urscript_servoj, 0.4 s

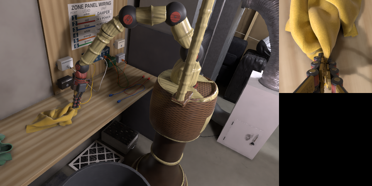R joints -29 36 54 57 27 26 -76, 589 375 898, 5 26 -97, 99 -16 0, 2. Torso joints 424. Base. Camera -228 1006 1738, 39 -72 -58, -83 -55 12
servoj([-0.5074, 0.6354, 0.9381, 0.9875, 0.4795, 0.4511, -1.3233])
rq_move(251)
set_torso([0.424])
set_base([0.000, 0.000, 0.0000])

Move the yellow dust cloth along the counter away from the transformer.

servoj([-0.5480, 0.6711, 0.8868, 0.9642, 0.4394, 0.4758, -1.2405])
rq_move(255)
